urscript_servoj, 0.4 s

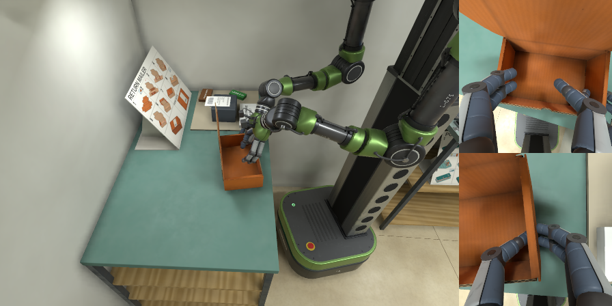R joints -9 -13 106 38 -59 86, 488 -114 892, 48 -4 -87, -13 -99 -2, 4, tips 0 -12 144, 12 8 144, -12 9 144. L joints -23 -4 111 26 -72 100, 511 26 969, 47 5 -88, -3 -100 -7, 60, tips 0 39 146, 12 -38 147, -12 -38 147. Torso joints 739. Base. Camera 673 651 1646, -11 -68 -73, -98 18 -2
servoj([-0.1580, -0.2348, 1.8528, 0.6599, -1.0334, 1.5011]) # right
rq_move(247) # right
set_thumb([0.000, -0.012, 0.144]) # right
set_index([0.012, 0.008, 0.144]) # right
set_middle([-0.012, 0.009, 0.144]) # right
servoj([-0.3953, -0.0622, 1.9358, 0.4613, -1.2513, 1.7388]) # left
rq_move(134) # left
set_thumb([0.000, 0.039, 0.146]) # left
set_index([0.012, -0.038, 0.147]) # left
set_middle([-0.012, -0.038, 0.147]) # left
set_torso([0.739])
set_base([0.000, 0.000, 0.0000])

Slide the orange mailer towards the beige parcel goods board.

servoj([-0.1574, -0.2344, 1.8417, 0.6647, -1.0250, 1.4928]) # right
rq_move(244) # right
set_thumb([0.000, -0.014, 0.144]) # right
set_index([0.012, 0.010, 0.145]) # right
set_middle([-0.012, 0.011, 0.144]) # right
servoj([-0.3706, -0.0281, 1.6815, 0.5391, -1.0847, 1.5623]) # left
set_index([0.012, -0.037, 0.147]) # left
